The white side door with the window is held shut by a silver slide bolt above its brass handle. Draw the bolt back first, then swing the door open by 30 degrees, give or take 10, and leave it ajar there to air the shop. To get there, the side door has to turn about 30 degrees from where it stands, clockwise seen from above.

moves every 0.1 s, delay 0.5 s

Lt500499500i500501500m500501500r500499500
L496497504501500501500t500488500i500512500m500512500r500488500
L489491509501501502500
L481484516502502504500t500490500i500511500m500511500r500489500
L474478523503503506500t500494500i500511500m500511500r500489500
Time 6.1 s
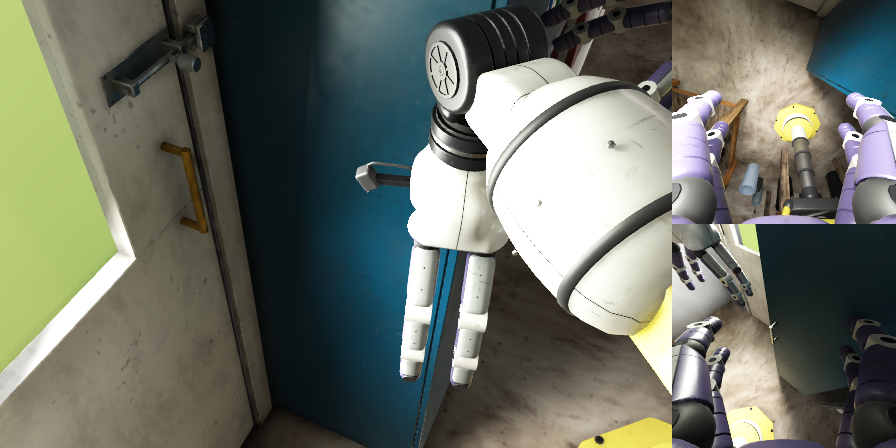C547 R595633450418555485480497598202t529383735i529616735m471616735r471384735e644635568 L534664373500600500518500598202t529617735i529383735m471383735r471617735e586598268

L469475528505503509500t500495500i500511500m500511500r500489500
L465472530505503510500t500494500i500511500m500511500r500489500
L465472530506503511500t500493500i500511500m500511500r500489500e502490520
L464472530506504512500t500492500i500511500m500511500r500489500
L464472530507504514500t500492500i500511500m500511500r500489500
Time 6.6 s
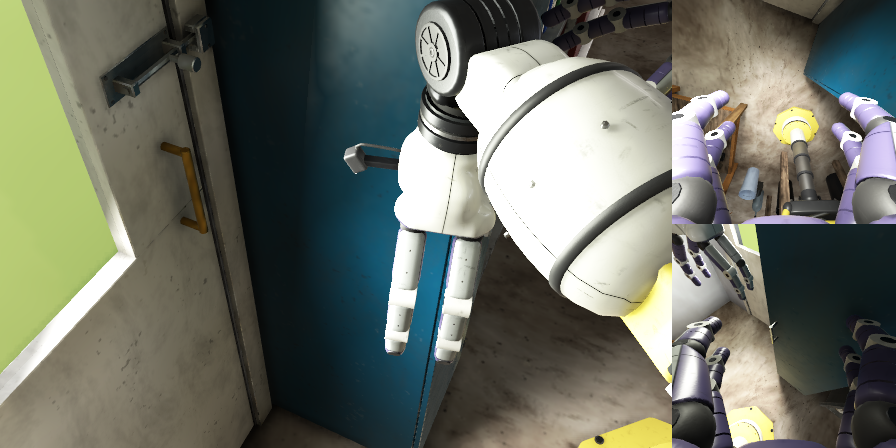C547 R595633450418555485480497598202t529383735i529616735m471616735r471384735e644635568 L527658379496600503520498598178t529603735i529399735m471399735r471601735e586596274

L466473530507504514500t500492500i500511500m500511500r500489500
L465473529508505515500t500491500i500511500m500511500r500489500
L465472530508505515500t500491500i500511500m500511500r500489500
L465473529509505516500t500491500i500511500m500511500r500488500
L465473530509505516500t500491500i500512500m500512500r500488500
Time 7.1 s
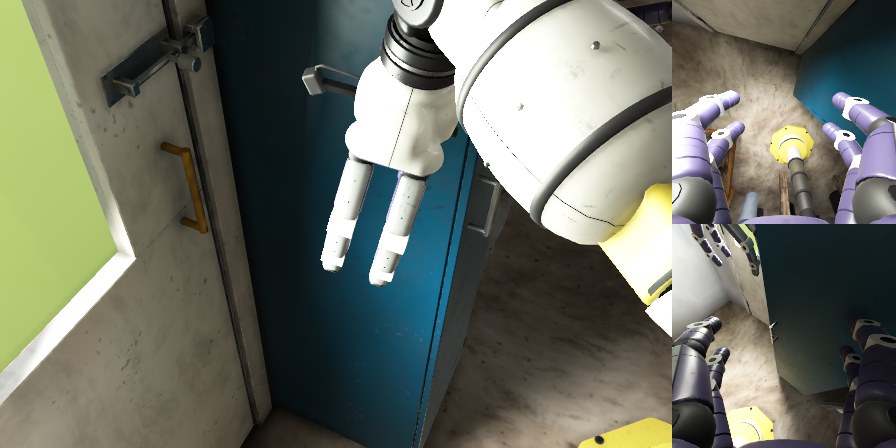C547 R595633450418555485480497598202t529383735i529616735m471616735r471384735e644635568 L508644394481597513528493596149t529591735i529417735m471417735r471583735e585593287

L464473529510505517500t500490500i500512500m500512500r500488500
L464472529511506518500t500490500i500512500m500512500r500488500
L466474528511506518500t500490500i500512500m500512500r500488500e497504495
L467474527510506517500t500489500i500512500m500512500r500488500e498505495
L472478523509505515500t500488500i500512500m500512500r500488500
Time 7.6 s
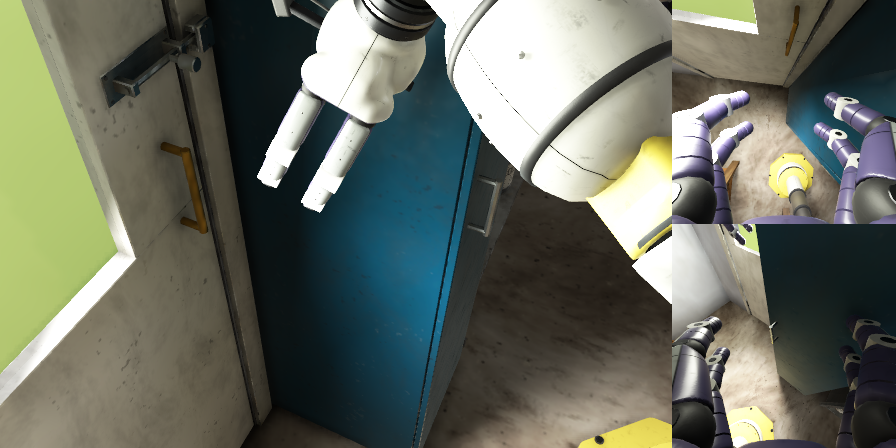C547 R595633450418555485480497598202t529383735i529616735m471616735r471384735e644635568 L490630410462588527538489592117t529577735i529434735m471434735r471566735e585593295

L479484517508504513500t500488500i500513500m500513500r500488500
L486490510506502509500t500488500i500506500m500506500r500494500
L493495505504501506500t500487500i500506500m500506500r500494500
Lt500487500
L500500500t500496498i500508498m500508498r500492498
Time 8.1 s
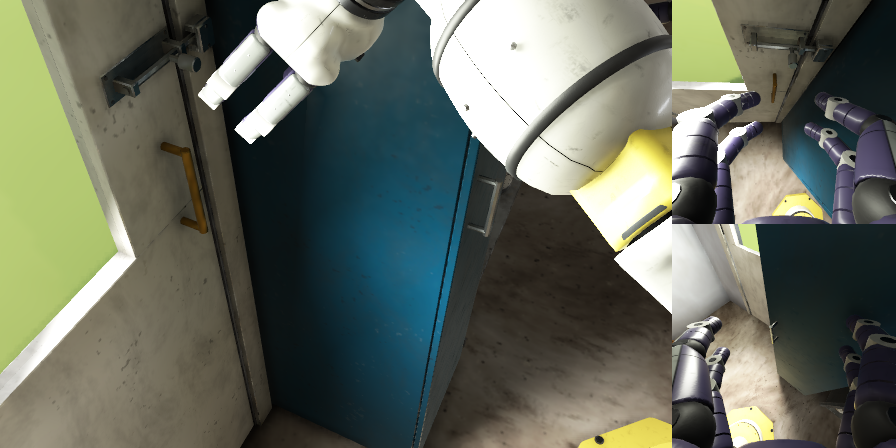C547 R595633450418555485480497598202t529383735i529616735m471616735r471384735e644635568 L471615426444570544551487585078t529557735i529454735m471454735r471546735e584595298

Lt500488496i500520494m500520494r500480494
Lt500494498i500507498m500507498r500493498
Lt500488498i500511497m500511497r500489497
L498502502t500503502i500492503m500492503r500508503
L494506505i500489503m500489503r500511503
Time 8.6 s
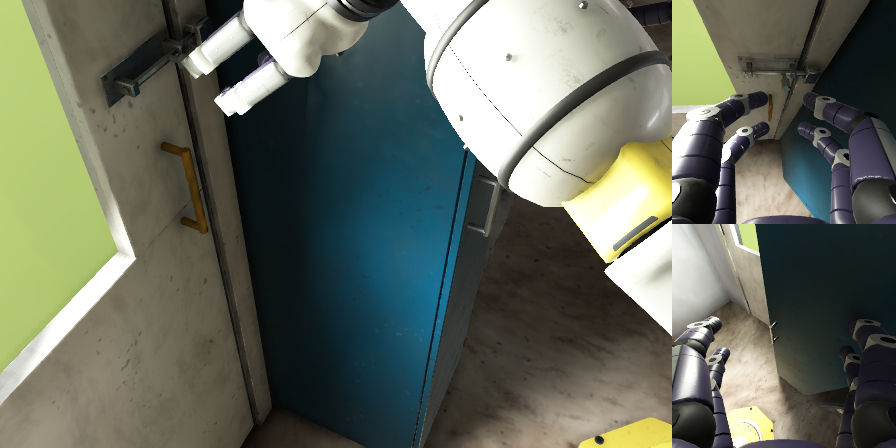C547 R595633449418555485480497598202t529383735i529616735m471616735r471384735e644635568 L468613428440564548553487584051t529541734i529464734m471464734r471536734e583596296

L488513510
L483519515t500502501
L479523517
L478524519i500500501m500500501r500500501
L480520517t500496500i500504500m500504500r500496500
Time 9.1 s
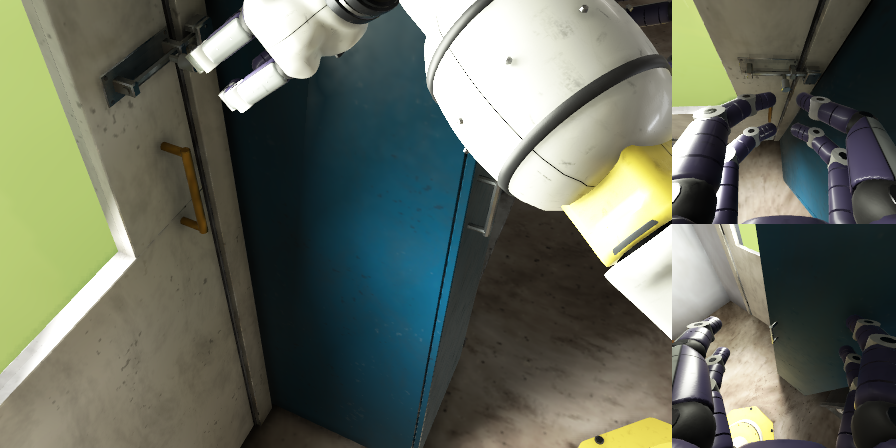C547 R595633449418555485480497598202t529383735i529616735m471616735r471384735e644635568 L467614428440564548553487583041t529535733i529469733m471469733r471531733e582597297

L485516514t500494500i500506500m500506500r500494500
L489511510t500488500i500513500m500512500r500488500
L491509506t500488500i500512500m500512500r500488500
L494506504t500488500i500512500m500512500r500488500
L497502502t500496499i500506498m500506498r500494498
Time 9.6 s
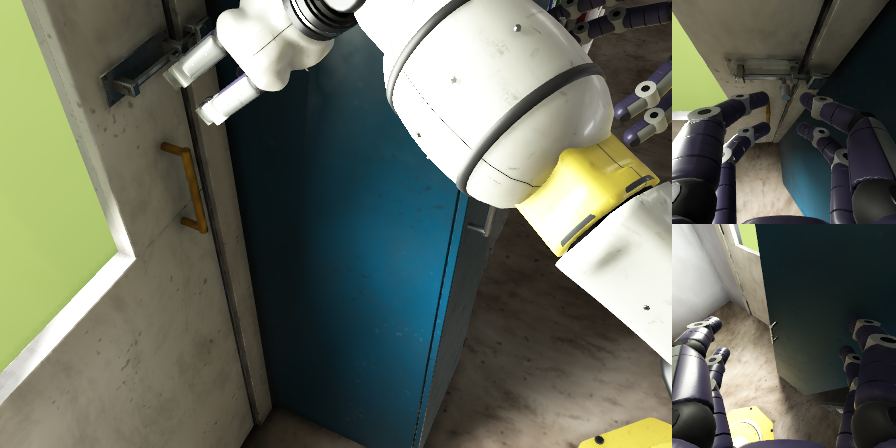C547 R595633450418555485480497598202t529383735i529616735m471616735r471384735e644635568 L457625438442565549554486583045t529535734i529465735m471465735r471535735e580604310

Lt500489495i500517493m500517493r500483493
Lt500481491i500527487m500526487r500474487
Lt500477489i500532485m500529486r500471486
Lt500474488i500535483m500525487r500475487
Lt500474487i500536481m500526486r500474486
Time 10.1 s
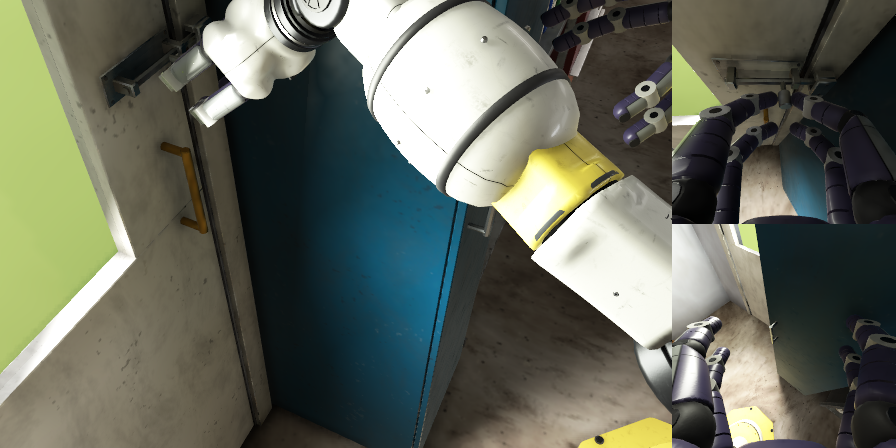C547 R595633450418555485480497598202t529383735i529616735m471616735r471384735e644635568 L454628440441565548554487583018t529522735i529478735m471479734r471521734e579607315

L498499496t500471487i500538481m500528486r500472486
L496499490
L492499484
L491499480
L491499481t500473487i500536482m500526486r500474486
L491499482t500474488i500535483m500525487r500475487
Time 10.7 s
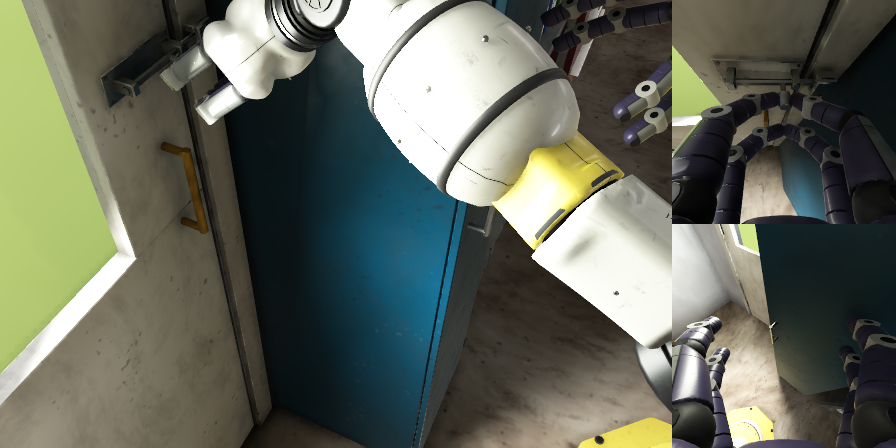C547 R595633450418555485480497598202t529383735i529616735m471616735r471384735e644635568 L453629440440564548553487584014t529521733i529481733m471490729r471510729e579607315

L492499485t500475489i500534484m500524488r500476488
L494499488
L496499492
Lt500475489i500532485m500523489r500477489
Lt500476489i500531486m500522489r500478489
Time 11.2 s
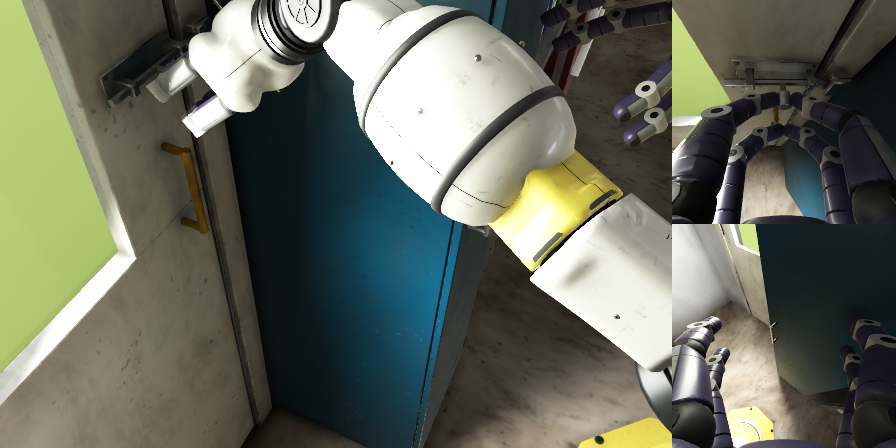C547 R595633450418555485480497598202t529383735i529616735m471616735r471384735e644635568 L449628431441564548554487583014t529521734i529481733m471490729r471510729e578608310

Li500530486m500521490r500479490
Lt500478490i500527487m500519490r500481490
L499499498t500489496i500513495m500510496r500490496
L500499499t500501500i500499500m500500501r500500501
L504502497t500502500i500498500m500498500r500502500
L509506494t500503500i500496500m500496500r500504500
L515513490500502500500t500510499i500487500m500485501r500515501
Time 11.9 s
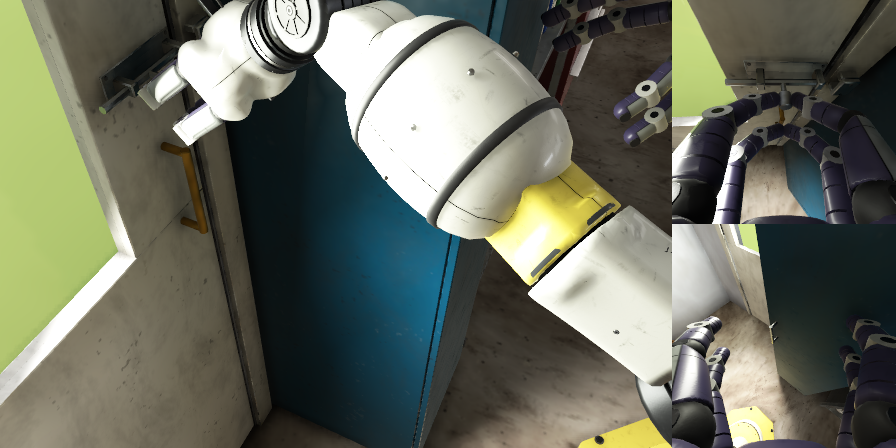C547 R595633450418555485480497598202t529383735i529616735m471616735r471384735e644635568 L448628430441564548554487583015t529522734i529482733m471490730r471510730e578609309

L518522487500504501500t500512499i500487501m500483503r500517503
L514532489500508502500t500508500m500484503r500516503
L506540493500512503500t500501501m500490503r500510503e493525466
L497547498499516504500i500498501
L491550502499518504500t500498500m500497501r500503501
L488552505501518505500
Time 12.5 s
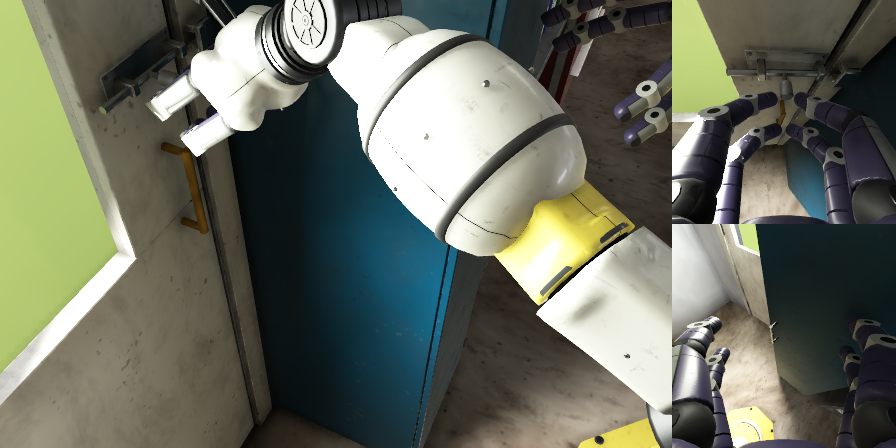C547 R595633450418555485480497598202t529383735i529616735m471616735r471384735e644635568 L454634425440563549556489582040t529535734i529469734m471474732r471526732e577609297

L485552506503517507500t500498500i500501500m500501500r500499500
L484548509507515509500t500497499i500505499m500504499r500496499
L482544513511512510500t500489497i500517495m500517495r500484495
L483536516513508510500t500498499i500503499m500502499r500498499
L485529516514506510500t500490497i500513496m500513496r500487496
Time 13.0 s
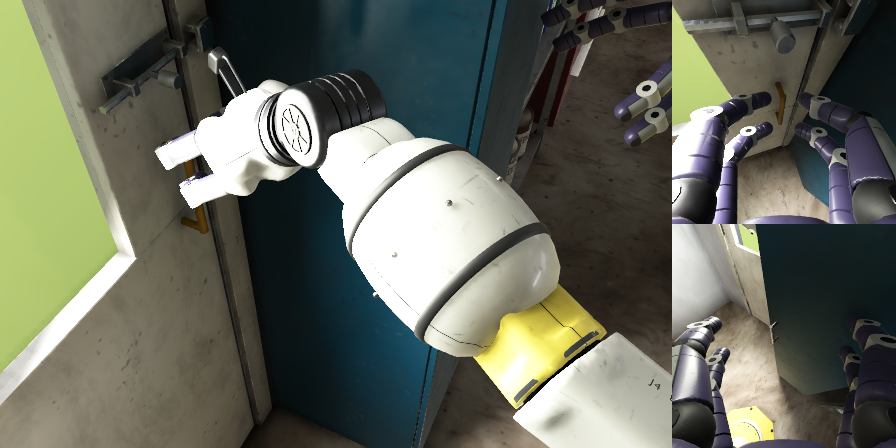C547 R595633450418555485480497598202t529383735i529616735m471616735r471384735e644635568 L453655426449560562575495566042t529534735i529466735m471467734r471533734e572626287

L488519514513503509500t500499502i500500503m500499503r500501503
L490514510511501507500t500493502i500507503m500506503r500494503
L494508507508500504500t500494502i500492502m500503503r500496503
Lt500493497i500511496m500511496r500489496
Lt500481492i500529487m500528487r500472487
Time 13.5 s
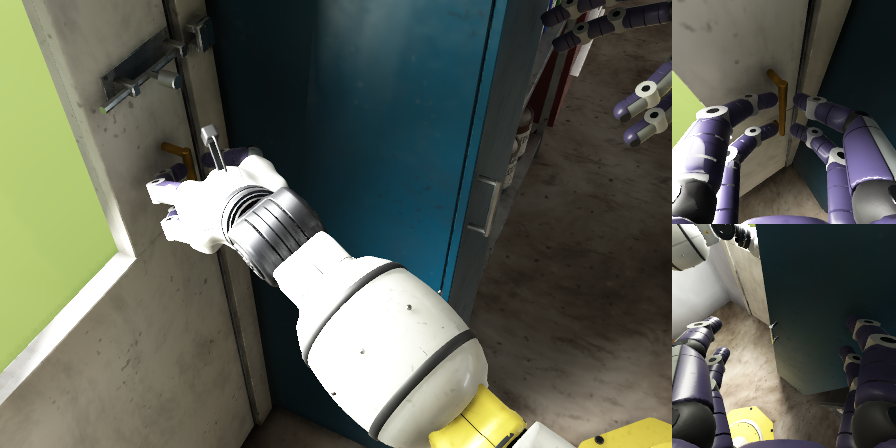C547 R595633450418555485480497598202t529383735i529616735m471616735r471384735e644635568 L445674433455541579587500549025t529527733i529476732m471476732r471524732e569656288

L500500500t500479490i500536485m500531485r500469485
Lt500476489i500536483m500531485r500468485
L500500500501500501500t500475488i500536482m500530485r500469485
Lt500476489i500534483m500528486r500470486
Lt500479490i500532484m500526487r500473488
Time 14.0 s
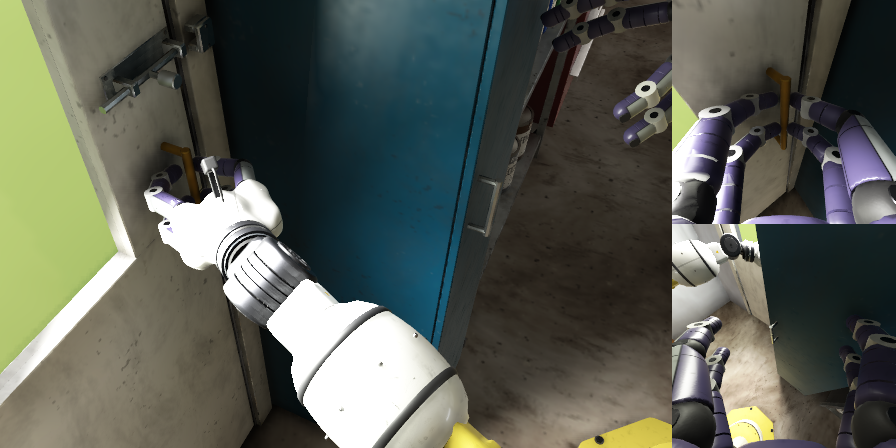C547 R595633450418555485480497598202t529383735i529616735m471616735r471384735e644635568 L442677436454530584588500548008t529518733i529484732m471488731r471514731e569667290

Lt500480490i500530485m500524488r500475489
Lt500482491i500529486m500522489r500477490e502518502
L500501501t500483492i500527487m500521490r500479491e502527507
Lm500520491r500480492e503531509
Li500526488m500519491r500481492e503530510
Le504530511
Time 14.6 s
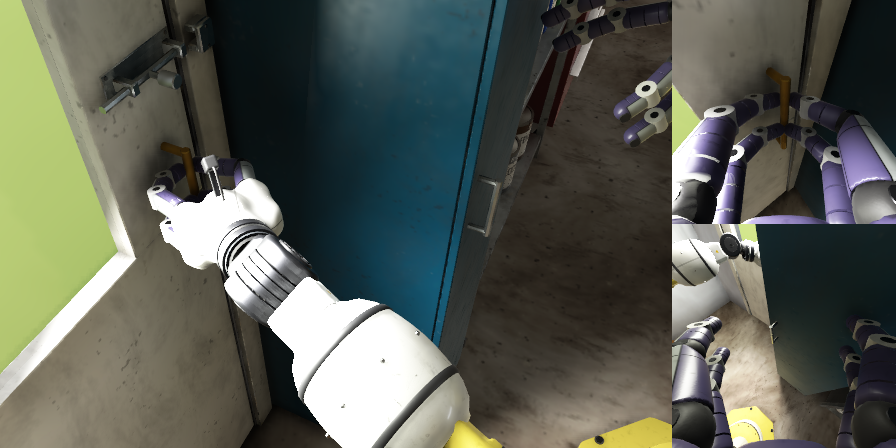C547 R595633450418555485480497598202t529383735i529616735m471616735r471384735e644635568 L442677436454531583588500548006t530517733i529485733m471489731r471513731e569666290

Lm500518492r500482493e505530512
Lt500484492i500525488m500517492e506530513
Lr500483493e505528515
Lt500484493r500483494e507528516
Le507527518
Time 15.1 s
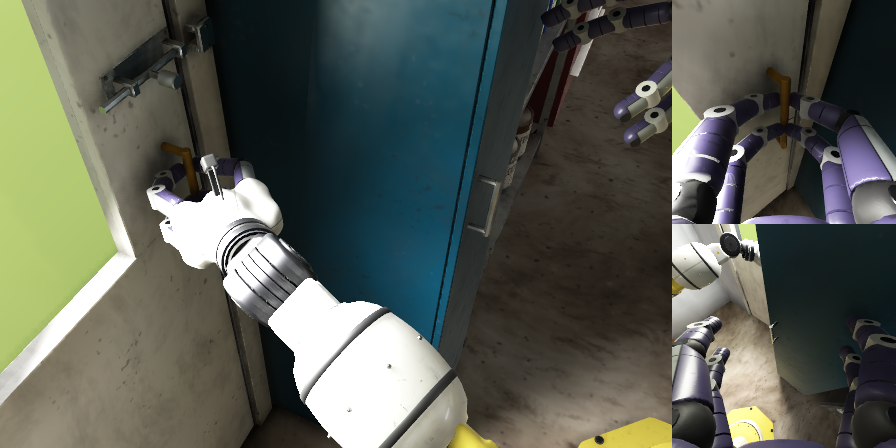C547 R595633450418555485480497598202t529383735i529616735m471616735r471384735e644635568 L442677436454531583588500548007t530517733i529485733m471489731r471513731e570677294

Le508527519
Le508526521
Li500524489m500516493r500485494e508524523
Le510524524
Lt499485493m500514494r500486495e510522524
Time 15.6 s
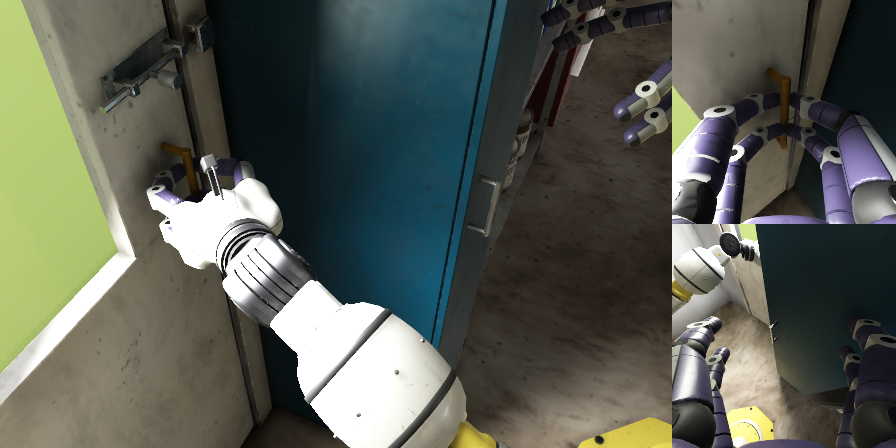C547 R595633450418555485480497598202t529383735i529616735m471616735r471384735e644635568 L442677436455531583588500548007t530517733i529485733m471489731r471513732e573687302

Li500523489r500487495e510520526
Le510518527
Le510516525
hold
hold
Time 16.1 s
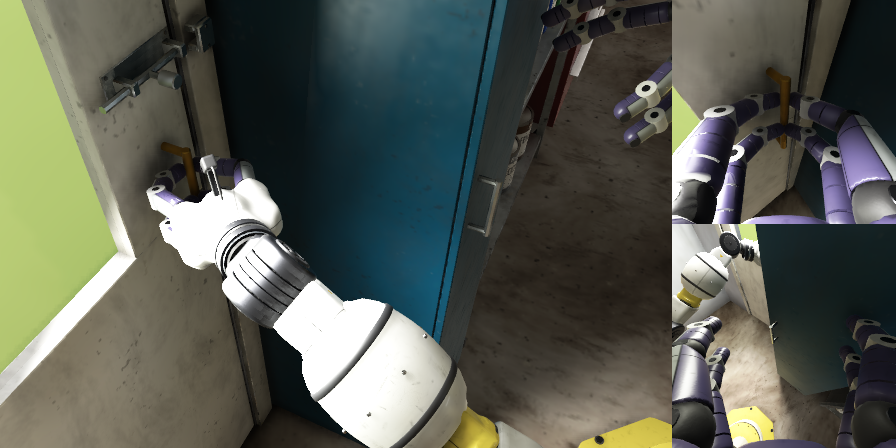C547 R595633450418555485480497598202t529383735i529616735m471616735r471384735e644635568 L442677436455531584588500548007t530517733i529485733m471489731r471513732e576696314

L500501501r500488496
L503501499t500478489i500534482m500524488r500477490
L508501496502501502500t500473486i500540477m500531484r500471486
L516501491502502502500i500541476m500531483r500470485
L524501486503503502500t500473486e511531486
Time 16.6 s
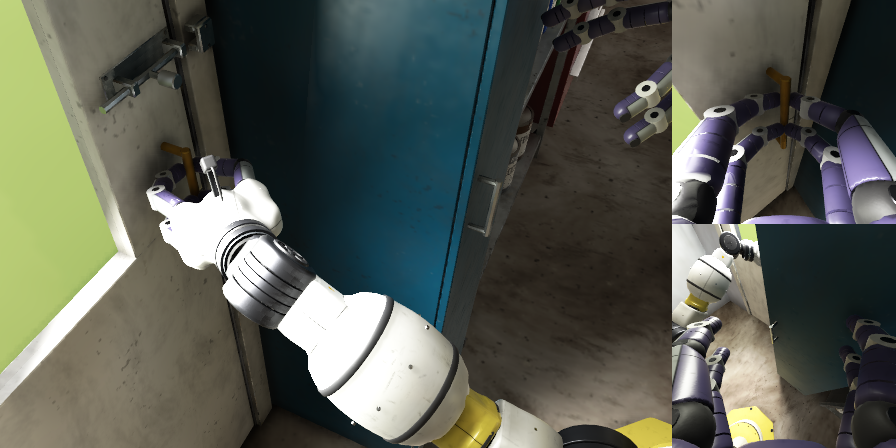C547 R595633449418555485480497598202t529383735i529616735m471616735r471384735e644635568 L442677436454531583588500548007t529517733i529485733m471489731r471513732e579700322

L534501479504503502500i500542476m500532483e516542481
L540501473e520547476
L543501470505501502500e522548472
L542502469e525547472
L540502468506500503500i500543474r500471487e526544474
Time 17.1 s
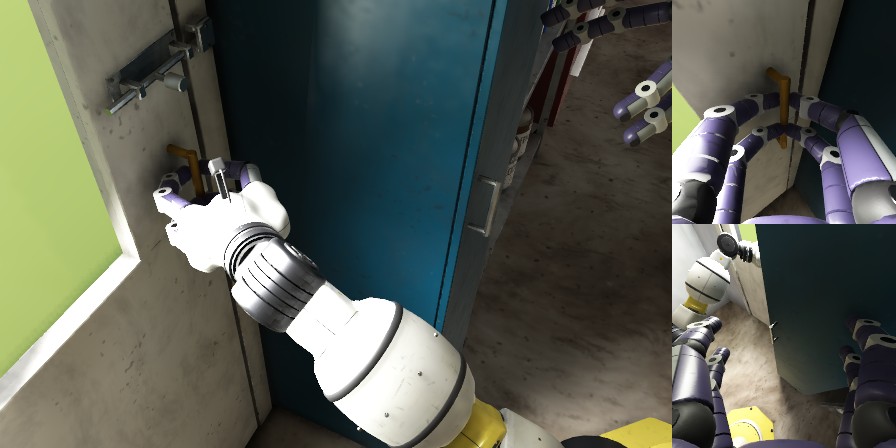C547 R595633450418555485480497598202t529383735i529616735m471616735r471384735e644635568 L447677433455531584588500547006t530516733i529485733m471489732r471512732e580706319

L540502467506499503500e529544474
L540502465506497503500e531543475
L539502464506497503500e532542475
L537502464507496503500e534540477
L536502463507495503500i500545472r500472488e536539478
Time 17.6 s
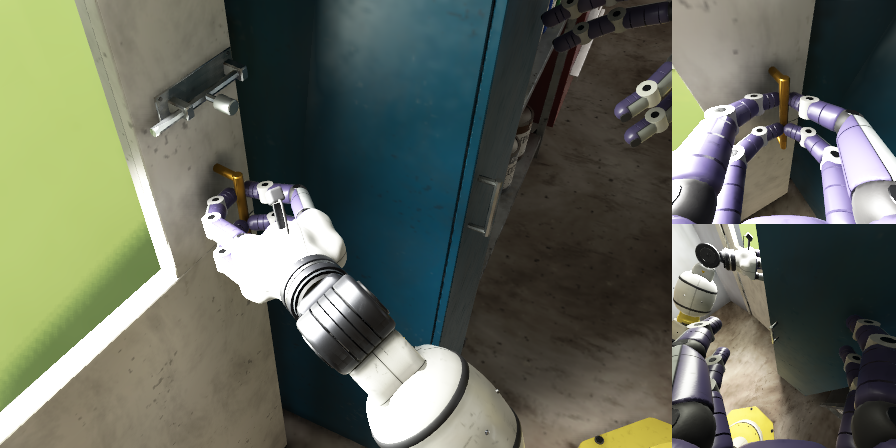C547 R595633450418555485480497598202t529383735i529616735m471616735r471384735e644635568 L468677418454529584587501548006t530516733i529484734m471488732r471512731e590726306

L535502462507494503500e538538479
L534502461506493504500e538536480
L533502460506492504500e539534482
L531501461505492503500e539531483
L528501464505492503500e536527486
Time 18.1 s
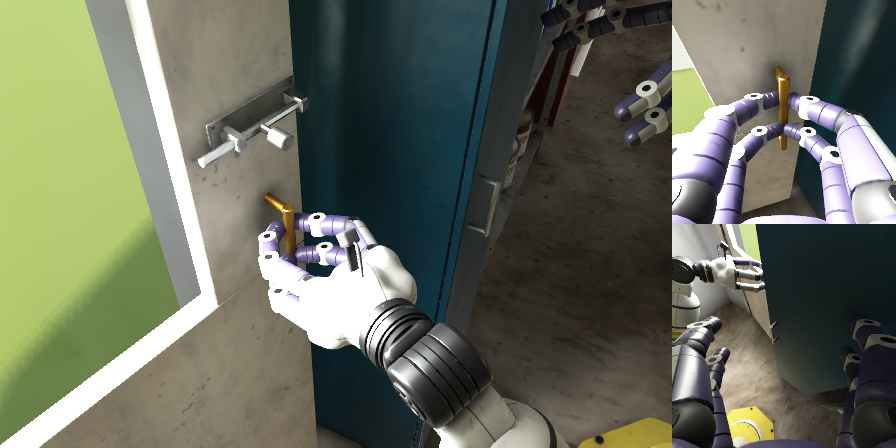C547 R595633450418555485480497598202t529383735i529616735m471616735r471384735e644635568 L490677398445526579582501557007t530516733i529483734m471488732r471512731e602742293

L522501468504493503500i500546471r500474488e532523489
L517501475504494503500e527519493
L512501480503495503500e522515495
L508501486503496502500
L504501491503497502500
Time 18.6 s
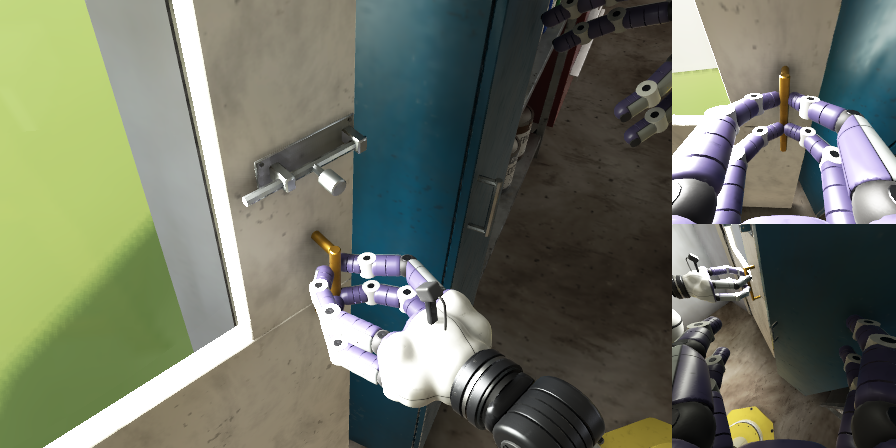C547 R595633449418555485480497598202t529383735i529616735m471616735r471384735e644635568 L505678379433521571573500568008t530517733i529484734m471489732r471512732e618755283

hold
L499501499i500547470r501474489
hold
hold
L500500500t500486494i500526487m500517492r500487495
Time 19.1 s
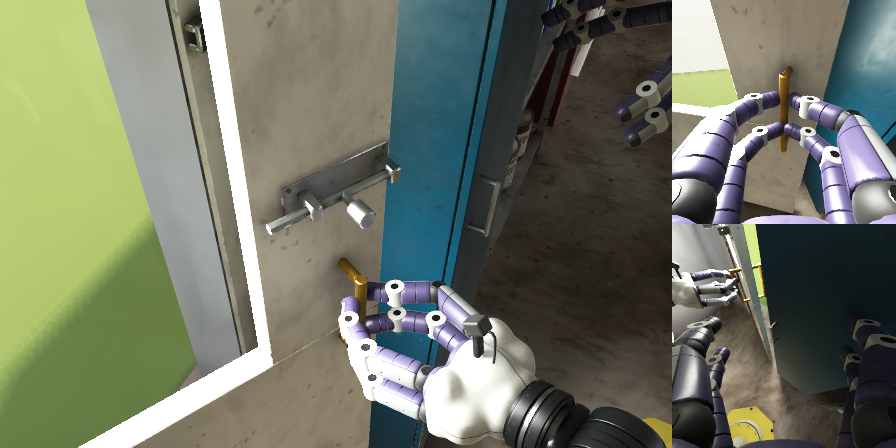C547 R595633450418555485480497598202t529383735i529616735m471616735r471384735e644635568 L511678371430521568570501571008t530517733i529483734m471489732r471512732e624759279

L500499500t500499500i500501500m500501500r500499500
L500498500t500502500i500498500m500498500r500502500
L501498500t500504500i500496500m500495500r500504500
L504499497503498502500t500510500i500488500m500485501r500513501
L509502492503499502500t500502500i500496500m500493502r500506502
L516504485503500503500t500512501i500488500m500484502r500515502
L520505480503500503500t500521500i500480499m500477501r500524501e530515487
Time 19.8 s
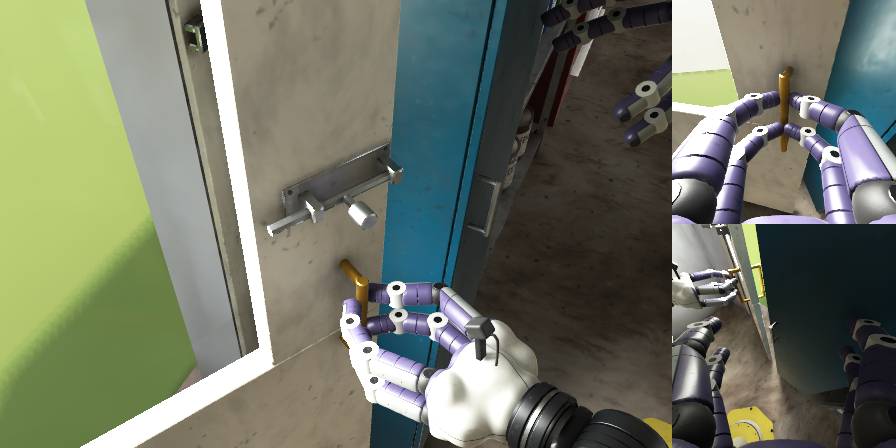C547 R595633449418555485480497598202t529383735i529616735m471616735r471384735e644635568 L511677371429520568569500572012t530519734i529482735m471488732r471513732e625760279

L522505478503500503500t500533501i500469500m500466501r500534501e533515487
L521504480503500503500t500522500i500475500r500527500e531513487
L516504484502500503500t500511500r500515500e524510488
L511503489e517507491
L505501495r500502500
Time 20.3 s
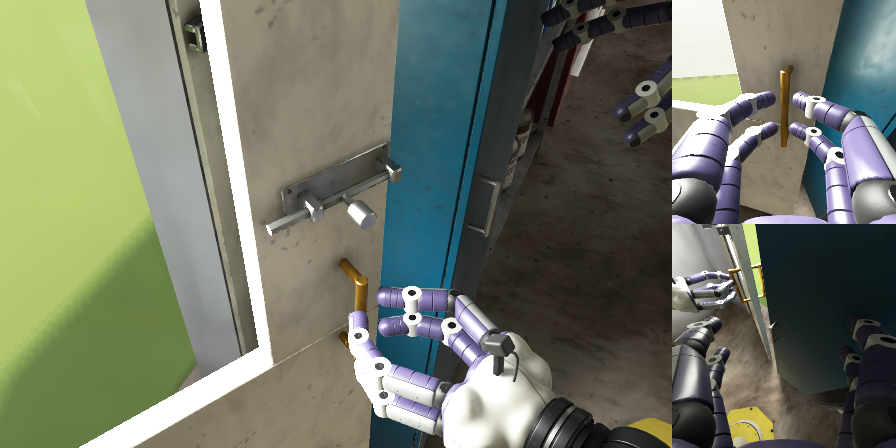C547 R595633449418555485480497598202t529383735i529616735m471616735r471384735e644635568 L518678364428513568568500573053t530541735i529462734m471463734r471536734e634765276

Lm500499500
hold
hold
hold
hold
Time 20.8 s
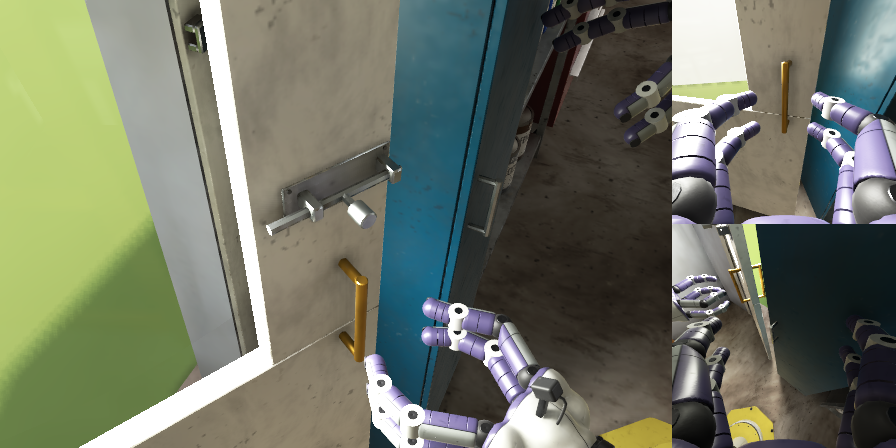C547 R595633450418555485480497598202t529383735i529616735m471616735r471384735e644635568 L524679358427509568568500573090t530558735i529442735m471443735r471557734e645769272

hold
hold
hold
hold
hold
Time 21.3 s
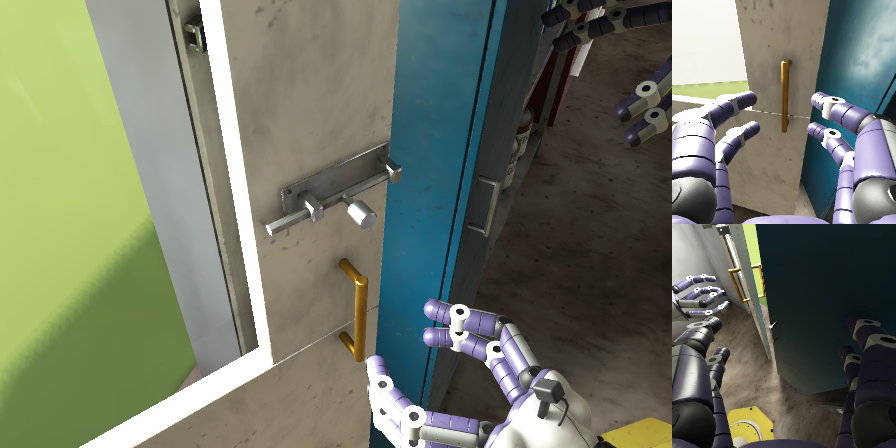C547 R595633450418555485480497598202t529383735i529616735m471616735r471384735e644635568 L524679358427509568568500573090t530558735i529442735m471443735r471558734e645769271

hold
hold
hold
hold
hold
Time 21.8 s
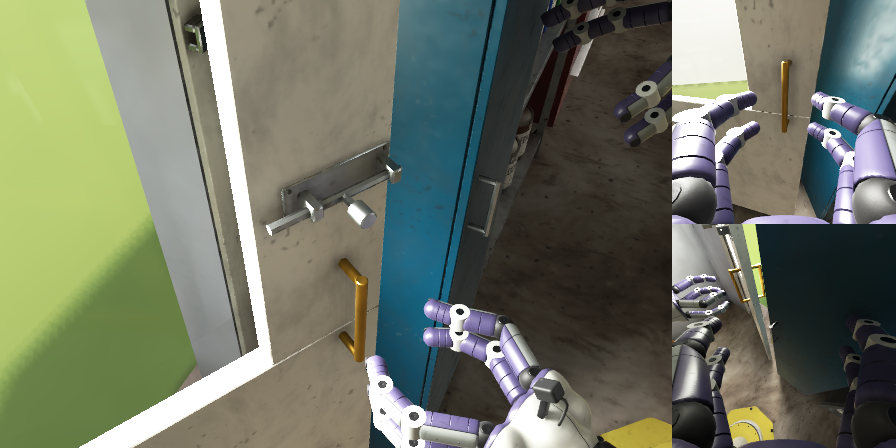C547 R595633450418555485480497598202t529383735i529616735m471616735r471384735e644635568 L524679358427509568568500573090t530558735i529442735m471443735r471558734e645769271

done
